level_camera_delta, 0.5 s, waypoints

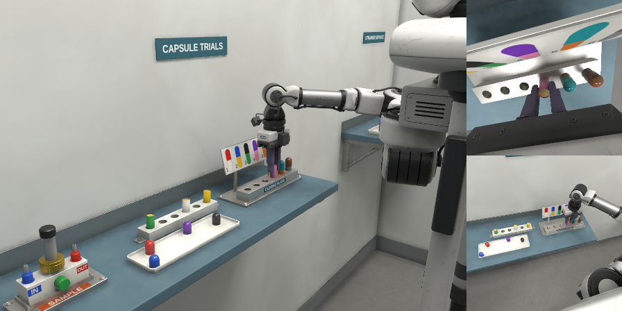R 123 416 1247, 1 100 -1, 63 0 77, 19. Base. Camera 484, 0 29 96, 100 0 0

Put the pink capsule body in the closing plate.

R500508500500500500515 B500500500
